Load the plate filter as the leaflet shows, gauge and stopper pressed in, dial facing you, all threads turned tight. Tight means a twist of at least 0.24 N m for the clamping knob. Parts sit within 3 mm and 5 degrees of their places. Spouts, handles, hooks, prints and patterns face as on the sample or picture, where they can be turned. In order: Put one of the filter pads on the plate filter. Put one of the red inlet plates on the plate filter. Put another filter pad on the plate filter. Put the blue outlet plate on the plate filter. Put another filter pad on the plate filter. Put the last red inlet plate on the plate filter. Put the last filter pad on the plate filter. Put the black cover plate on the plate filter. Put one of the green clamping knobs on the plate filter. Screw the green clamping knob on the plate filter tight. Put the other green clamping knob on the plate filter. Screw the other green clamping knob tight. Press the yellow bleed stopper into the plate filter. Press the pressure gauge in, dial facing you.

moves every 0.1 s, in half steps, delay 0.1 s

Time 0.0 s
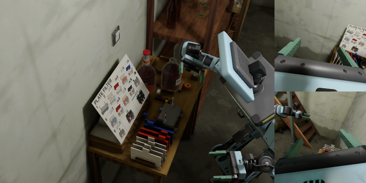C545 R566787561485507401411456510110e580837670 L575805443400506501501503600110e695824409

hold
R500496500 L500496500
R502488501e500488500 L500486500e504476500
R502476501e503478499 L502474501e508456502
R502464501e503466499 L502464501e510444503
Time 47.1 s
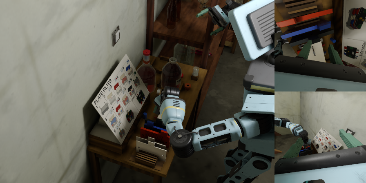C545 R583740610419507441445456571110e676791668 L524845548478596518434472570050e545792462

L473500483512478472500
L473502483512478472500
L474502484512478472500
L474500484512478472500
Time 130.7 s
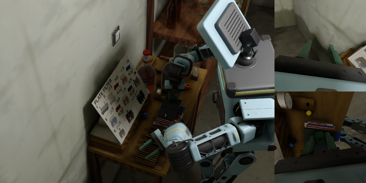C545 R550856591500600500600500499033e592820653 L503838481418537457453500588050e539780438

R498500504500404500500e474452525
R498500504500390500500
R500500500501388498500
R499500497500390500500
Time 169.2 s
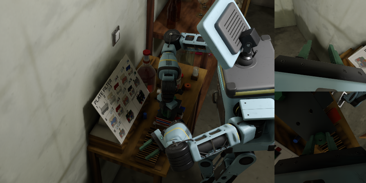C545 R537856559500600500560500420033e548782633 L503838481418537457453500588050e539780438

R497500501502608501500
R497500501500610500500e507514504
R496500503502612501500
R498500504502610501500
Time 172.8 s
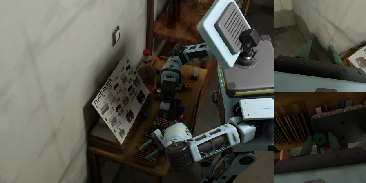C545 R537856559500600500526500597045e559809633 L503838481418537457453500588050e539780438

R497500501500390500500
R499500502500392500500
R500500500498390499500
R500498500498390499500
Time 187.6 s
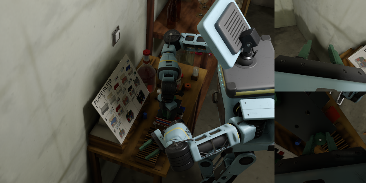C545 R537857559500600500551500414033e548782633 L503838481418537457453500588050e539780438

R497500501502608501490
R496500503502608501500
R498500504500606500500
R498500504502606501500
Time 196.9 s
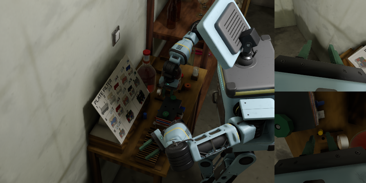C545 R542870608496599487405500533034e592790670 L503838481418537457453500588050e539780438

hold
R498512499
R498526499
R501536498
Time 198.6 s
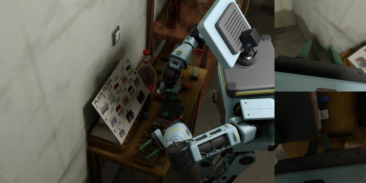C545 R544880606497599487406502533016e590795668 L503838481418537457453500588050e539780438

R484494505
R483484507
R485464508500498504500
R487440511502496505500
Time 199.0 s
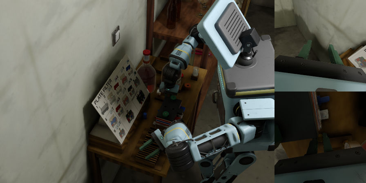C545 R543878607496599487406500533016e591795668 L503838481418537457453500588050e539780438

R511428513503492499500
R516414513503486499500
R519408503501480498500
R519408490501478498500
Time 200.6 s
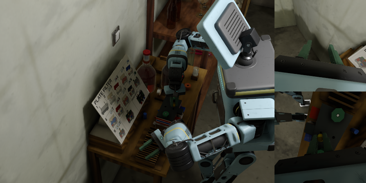C545 R549851573503599487402500481016e568794655 L503838481418537457453500588050e539780438

hold
hold
R500504500
R500510500
R498514499
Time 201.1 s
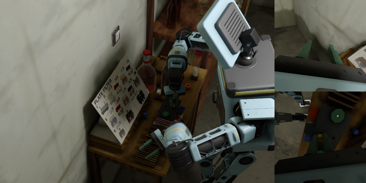C545 R549851573503599487402500481016e568794654 L503838481418537457453500588050e539780438

R499516497
R501516498
R500516500
R499516502
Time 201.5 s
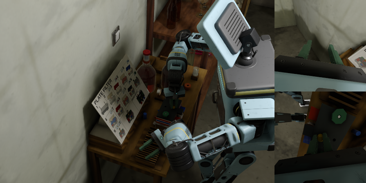C545 R549855572503599487402500481016e568796654 L503838481418537457453500588050e539780438

R500514500
R500514500
R500516500
R501522503
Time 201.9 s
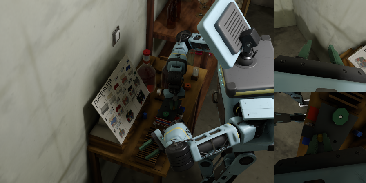C545 R549857572502599487402500481016e569797654 L503838481418537457453500588050e539780438

R501530503
R501534503
R501536503
hold
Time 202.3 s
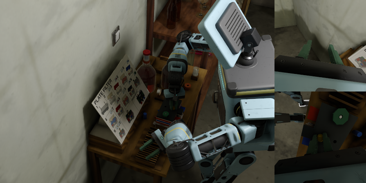C545 R549857572502599486402499481016e569797654 L504838481418537457453500588050e539780438

hold
R501526503
R501516503
R499506502
R499496502
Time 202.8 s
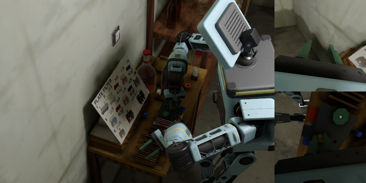C545 R549857572502599486402500481016e569798654 L503838481418537457453500588050e539780438

R499494502
hold
hold
hold
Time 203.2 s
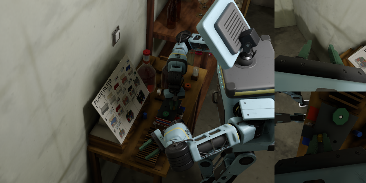C545 R549857572502599486402500481016e569798654 L503838481418537457453500588050e539780438

R499498502500500500518
hold
R501488503503498499500
R500474504503496499528
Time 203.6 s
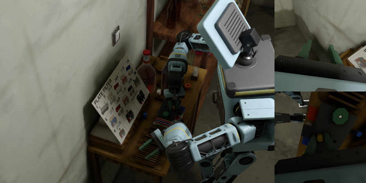C545 R549857573502599486402499481032e570797654 L503837481418537457453499588050e539780438

R497462514505490503500
R494456529509484505500
R490460540511476508500
R486468549513470509500
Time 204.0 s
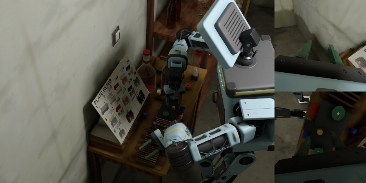C545 R548849576501600491403498474060e569793655 L503838481418537457453500588050e539780438

R484478557515468510500
R481488558515468510500
R479498557515468510500
R477506556514468512500
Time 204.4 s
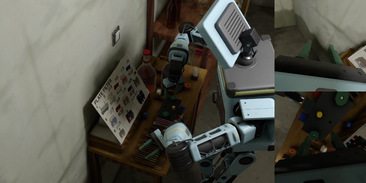C545 R545844588494600501412495452060e572787661 L503838481418537457453500588050e539780438

R477516556513468514500
R476522555513468514500
R477528553516468513500
R478530551516468513500
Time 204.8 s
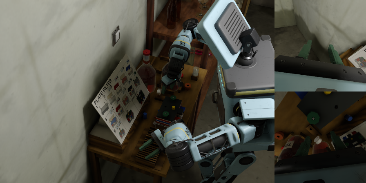C545 R540847600484598509427494432060e579784666 L503838481418537457453500588050e539780438

R478534551513466514500
R476534551513468514500
R477534549514470512500
R479532543512472511500
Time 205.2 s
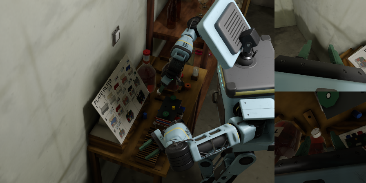C545 R535854612471595514447496415060e586784670 L503838481418537457453500588050e539780438

R483524532509478509500
R492516520505486507500
R495506509
Re497492501
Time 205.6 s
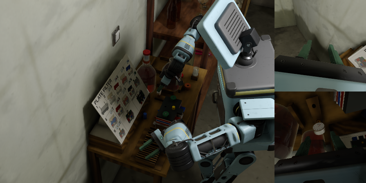C545 R531859619462591515462500407060e591784672 L503838481418537457453500588050e539780438

hold
hold
R500512500
R497522501
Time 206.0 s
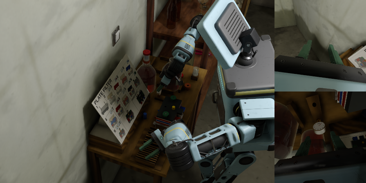C545 R531859619462591515462500407060e591783672 L503838481418537457453500588050e539780438

R495532502501502498500
R495538502
R495538502
R496532503
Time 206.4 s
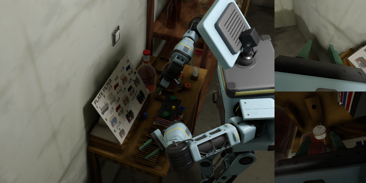C545 R530866620463591516461501408060e589786670 L503838481418537457453500588050e539780438

R497524501
R499516502
R500508500
hold
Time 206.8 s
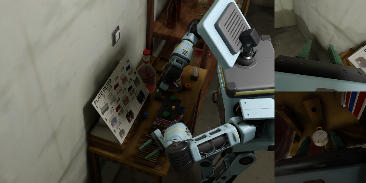C545 R529871620463591516461501408060e588788669 L503838481418537457453500588050e539780438

hold
R500500500500500500460
R500500500500500500460
R500500500500500500460
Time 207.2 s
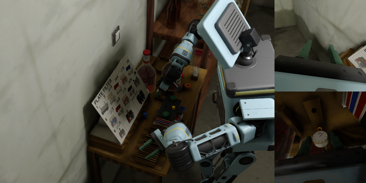C545 R529872620463591516461500408047e588788669 L503838481418537457453500588050e539780438

R500500500500500500460
R500500500500500500490
R500500500500500500490
R500500500500500500490
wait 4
R500494500
R501488498
R498472495
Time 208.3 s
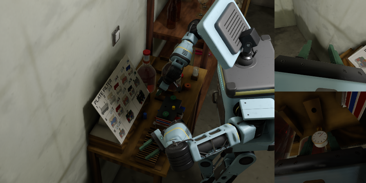C545 R529871620463591516461500408043e588788669 L503838481418537457453500588050e539780438

R498456487
R496442469499500502500
R496434451
R495432436
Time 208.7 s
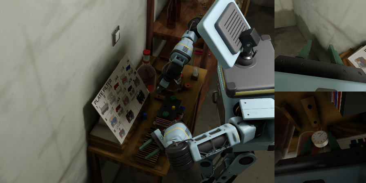C545 R529861615462591516461500408043e587786670 L503838481418537457453500588050e539780438

R497436428502500501500
R504442423e438496463
R509448419
R517462421
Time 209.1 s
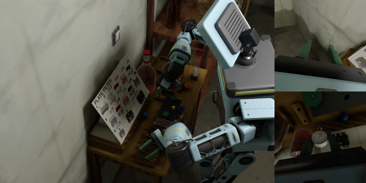C545 R529847599461591516461500408043e576785664 L503838481418537457453500588050e539780438

R526476421498498499500
R529490427
R527502440
R522506457
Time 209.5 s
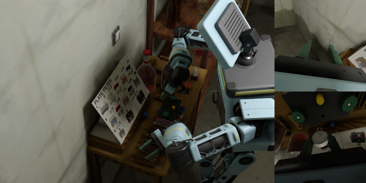C545 R534843583462591516462500407043e563788652 L503838481418537457453500588050e539780438

R514506473
hold
R503502499
R502500501
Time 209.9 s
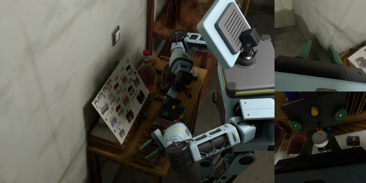C545 R537844578462591516462500407043e559791646 L503838481418537457453500588050e539780438

hold
hold
R498504499
R498508499
R497514501
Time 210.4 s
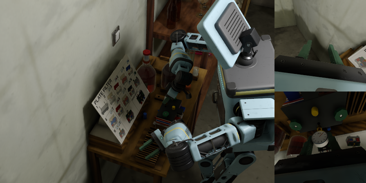C545 R537844578462591516462500407043e559791646 L503838481418537457453500588050e539780438

R497516501
R500514500
R500512500
R500518500
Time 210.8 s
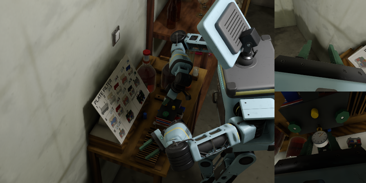C545 R536847578462591516462500407043e560792646 L503838481418537457453500588050e539780438

R500516500
R500514500
R500518500
R500526500
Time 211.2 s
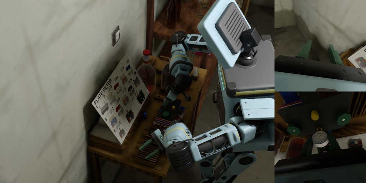C545 R536849578461591516462500407043e560793646 L503838481418537457453499588050e539780438

R500532500
R500534500497500496500
R502536501
hold
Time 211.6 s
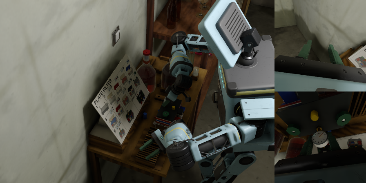C545 R536850578460590516462500407043e560794646 L504838481418537457453500588050e539780439

hold
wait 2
R502524501
R502514501
R502504501
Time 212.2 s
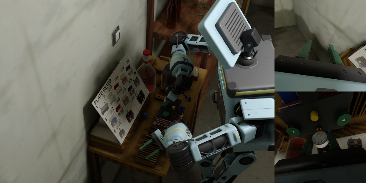C545 R536850578460590515462499407043e560794646 L504838481418537457453500588050e539780438

R502496501
R502494501
hold
hold
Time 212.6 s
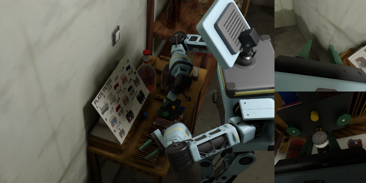C545 R536850578462591515462499407043e560794646 L503838481418537457453500588050e539780438

hold
R500498500501500498517
hold
R502490501
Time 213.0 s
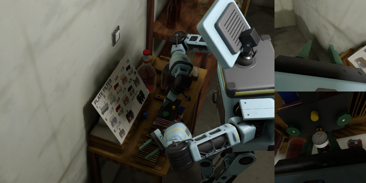C545 R536850578462591515462499407045e560794646 L503837481418537457453499588050e539780438

R502480501
R503456499
R505436498
R509418496e478442495
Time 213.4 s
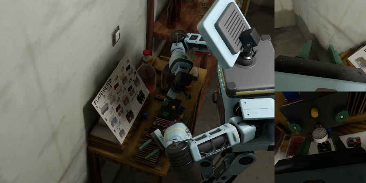C545 R536844578462591515462500407060e559791647 L503838481418537457453500588050e539780438

R512408495e471410491
R514408494e473388491
R514416494e483400489
R512436495e493434492
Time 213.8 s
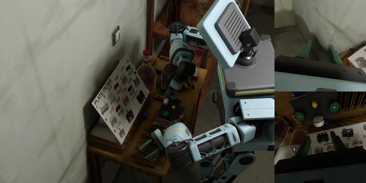C545 R539825577462591515463500407060e554773645 L503838481418537457453500588050e539780438

R508460497e498458495
R503482499e499476497
hold
hold
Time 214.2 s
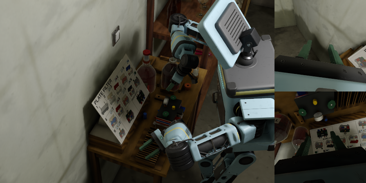C545 R541815576462591515463500407060e553762644 L503838481418537457453500588050e539780438

hold
hold
hold
hold
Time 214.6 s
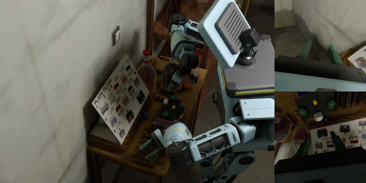C545 R541815576462591515463500407060e553762644 L503838481418537457453500588050e539780438

hold
hold
hold
hold
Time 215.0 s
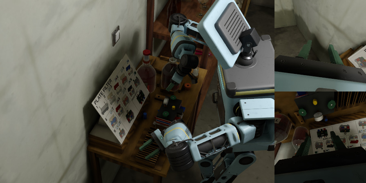C545 R541815576462591515463500407060e553762644 L503838481418537457453500588050e539780438

done
